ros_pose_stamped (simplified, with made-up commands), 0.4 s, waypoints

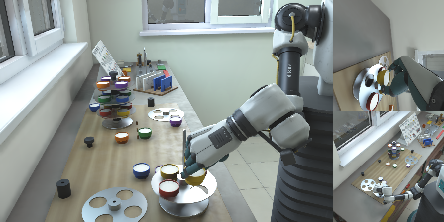R 510 -336 135, -30 -51 -81, 86 -52 0, 30, tips 15 14 124, 15 74 125, 6 45 62, -10 42 56, -22 42 51. Base. Camera 1055 -165 504, -85 -37 -36, -40 92 -1
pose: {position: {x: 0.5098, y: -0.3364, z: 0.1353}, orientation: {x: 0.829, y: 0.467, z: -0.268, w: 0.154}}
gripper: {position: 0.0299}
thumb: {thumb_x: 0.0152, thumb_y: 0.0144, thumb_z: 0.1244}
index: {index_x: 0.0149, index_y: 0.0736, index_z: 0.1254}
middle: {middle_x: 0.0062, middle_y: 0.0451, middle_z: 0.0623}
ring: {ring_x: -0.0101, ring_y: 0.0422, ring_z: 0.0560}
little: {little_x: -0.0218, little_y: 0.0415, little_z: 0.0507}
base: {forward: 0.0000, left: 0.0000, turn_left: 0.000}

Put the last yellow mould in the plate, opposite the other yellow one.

pose: {position: {x: 0.4947, y: -0.3261, z: 0.1103}, orientation: {x: 0.820, y: 0.481, z: -0.268, w: 0.156}}
gripper: {position: 0.0144}
thumb: {thumb_x: 0.0161, thumb_y: 0.0313, thumb_z: 0.1215}
index: {index_x: 0.0172, index_y: 0.0582, index_z: 0.1226}
middle: {middle_x: 0.0062, middle_y: 0.0443, middle_z: 0.0629}
ring: {ring_x: -0.0106, ring_y: 0.0417, ring_z: 0.0567}
little: {little_x: -0.0214, little_y: 0.0415, little_z: 0.0507}
base: {forward: 0.0001, left: 0.0001, turn_left: 0.000}
